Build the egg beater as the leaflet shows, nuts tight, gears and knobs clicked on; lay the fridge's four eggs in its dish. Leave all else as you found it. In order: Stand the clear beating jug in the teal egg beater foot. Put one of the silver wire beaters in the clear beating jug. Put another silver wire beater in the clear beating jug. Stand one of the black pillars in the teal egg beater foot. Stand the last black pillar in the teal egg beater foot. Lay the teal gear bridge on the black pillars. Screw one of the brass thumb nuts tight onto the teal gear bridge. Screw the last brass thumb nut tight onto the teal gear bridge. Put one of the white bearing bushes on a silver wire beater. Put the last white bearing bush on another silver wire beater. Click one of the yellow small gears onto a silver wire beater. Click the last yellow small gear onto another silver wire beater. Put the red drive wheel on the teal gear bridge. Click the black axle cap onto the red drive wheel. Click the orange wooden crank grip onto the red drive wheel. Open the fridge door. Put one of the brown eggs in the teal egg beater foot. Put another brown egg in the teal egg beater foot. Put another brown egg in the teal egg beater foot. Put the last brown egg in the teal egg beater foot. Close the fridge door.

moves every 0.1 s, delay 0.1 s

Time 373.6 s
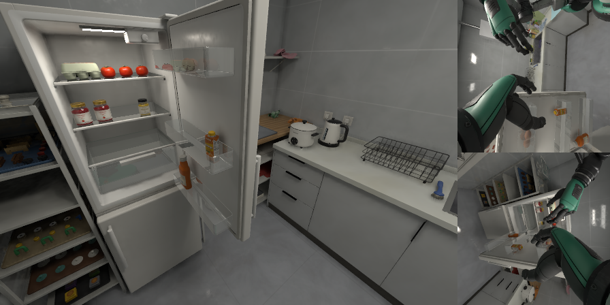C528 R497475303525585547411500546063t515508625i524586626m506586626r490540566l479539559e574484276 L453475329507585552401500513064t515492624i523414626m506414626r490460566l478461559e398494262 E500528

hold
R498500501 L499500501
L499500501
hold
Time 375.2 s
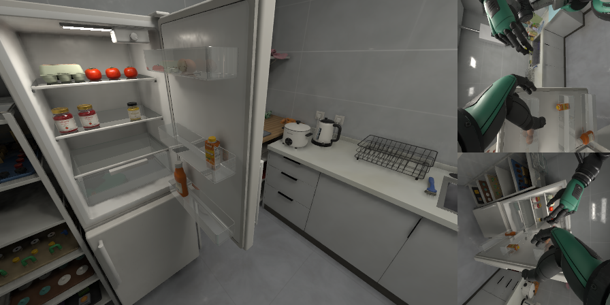C528 R497475303524585547411500546063t515508625i524586626m506586626r490540566l479539559e573484276 L453475329507585553401500513064t515492624i523414626m506414626r490460566l478461559e398494262 E500528

B540542470
B542544468
B544545467
B546546466
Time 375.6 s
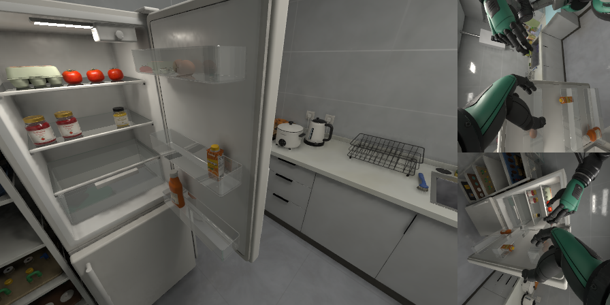C528 R497475303524585547411500546063t515508625i524586626m506586626r490540566l479539559e573484276 L453475329507585553401500513064t515492624i523414626m506414626r490460566l478461559e398494263 E500528

B547548465
B546548465
B546547465
B545546466
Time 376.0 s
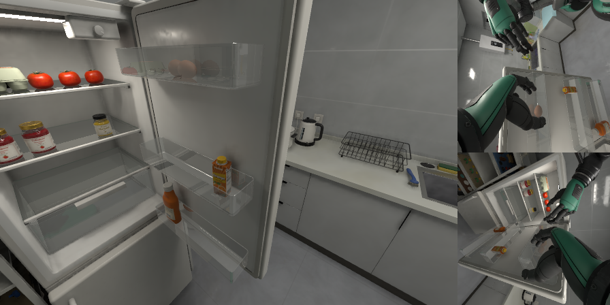C528 R497475303525585547411500546063t515508625i524586626m506586626r490540566l479539559e573484276 L453475329507585552401500513064t515492624i523414626m506414626r490460566l478461559e398494262 E500528

B544546467
B542544468
B540541470
B537538472
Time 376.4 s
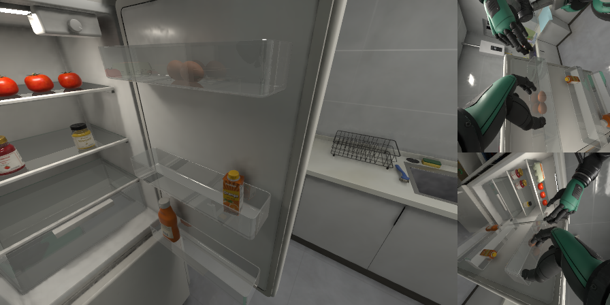C528 R497475303525585547411500546063t515508625i524586626m506586626r490540566l479539559e574484276 L453475329507585552401500513064t515492624i523414626m506414626r490460566l478461559e398494262 E500528

B534535475
B530532477
B526528480
B522523483
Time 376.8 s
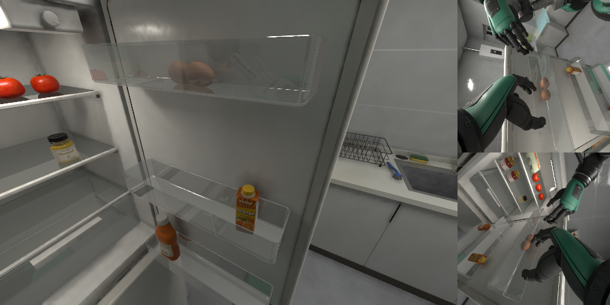C528 R497475303525585547411500546063t515508625i524586626m506586626r490540566l479539559e573484276 L453475329507585552401500513064t515492624i523414626m506414626r490460566l478461559e397494264 E500528

B518519486
R503499498 B513514490
B508509494
hold
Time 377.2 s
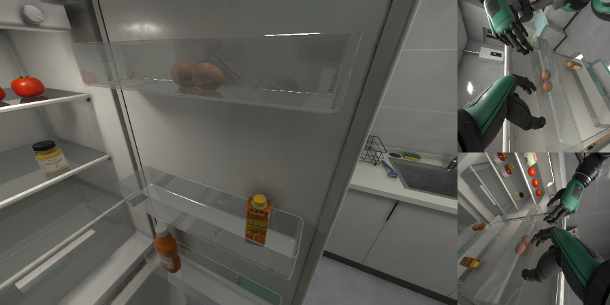C528 R497475303525585547411500546063t515508625i524586626m506586626r490540566l479539559e574484275 L453475329507585552401500513064t515492624i523414626m506414626r490460566l478461559e398494261 E500528

hold
hold
R499504509498501504500
R493510524496501507500
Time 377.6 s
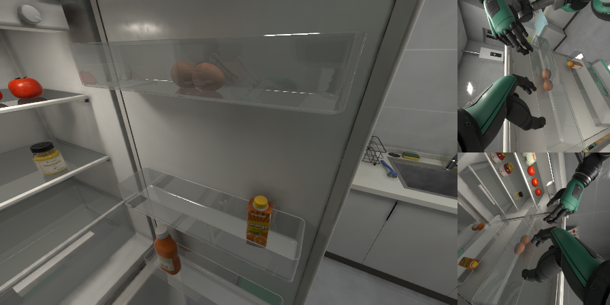C528 R497475303525585547411500546063t515508625i524586626m506586626r490540566l479539559e573484276 L453475329507585552401500513064t515492624i523414626m506414626r490460566l478461559e398494262 E500528

R490514535494502509500
R490515538493502510500
R491515537493502511500
R493514533494502510500
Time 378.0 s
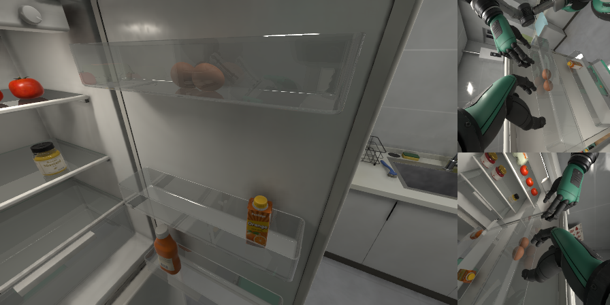C528 R494480315515591540413493548063t515508625i524586626m506586626r490540566l479539559e574490281 L453475329507585552401500513064t515492624i523414626m506414626r490460566l478461559e398494262 E500528

R495511525496501508500
R496508518497501506500e502508506
R497504509
hold
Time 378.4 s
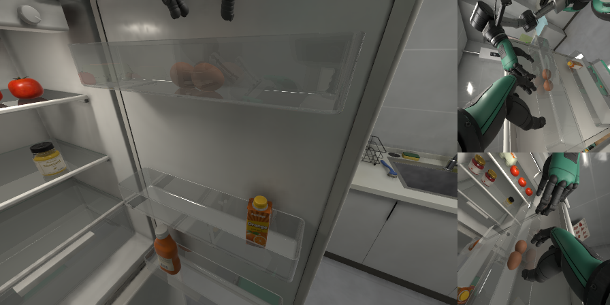C528 R490485326505594532415487551063t515508625i524586626m506586626r490540566l479539559e573495286 L453475329507585552401500513064t515492624i523414626m506414626r490460566l478461559e398494262 E500528

R499500500500500501500
hold
hold
hold
